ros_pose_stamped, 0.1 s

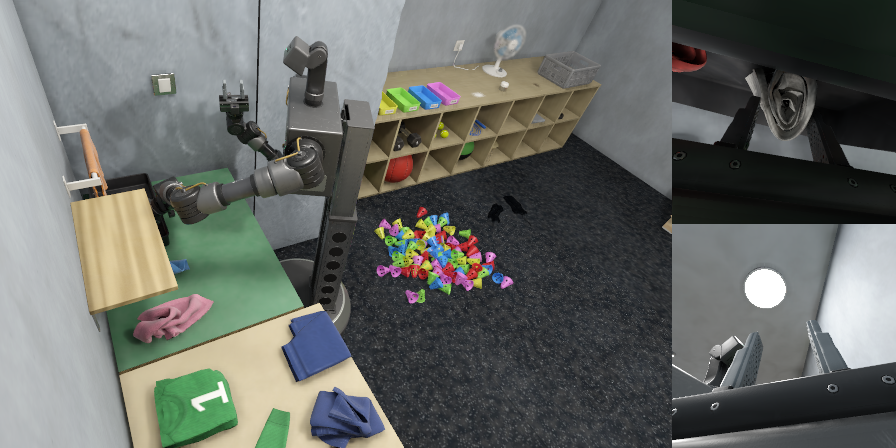R 340 -195 1276, 0 24 97, 99 16 -4, 50. L 695 133 811, 75 23 -62, -34 94 -7, 51. Base. Camera 155 1322 2058, -14 -71 -69, -99 6 15
right_pose: {position: {x: 0.3405, y: -0.1947, z: 1.2762}, orientation: {x: -0.093, y: -0.079, z: -0.640, w: 0.759}}
right_gripper: {position: 0.0498}
left_pose: {position: {x: 0.6953, y: 0.1331, z: 0.8113}, orientation: {x: -0.172, y: 0.883, z: 0.045, w: 0.435}}
left_gripper: {position: 0.0508}
base: {forward: 0.0000, left: 0.0000, turn_left: 0.000}

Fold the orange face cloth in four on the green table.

right_pose: {position: {x: 0.3404, y: -0.1947, z: 1.2763}, orientation: {x: -0.093, y: -0.079, z: -0.640, w: 0.759}}
left_pose: {position: {x: 0.6830, y: 0.1294, z: 0.8212}, orientation: {x: -0.171, y: 0.883, z: 0.045, w: 0.435}}
left_gripper: {position: 0.0548}
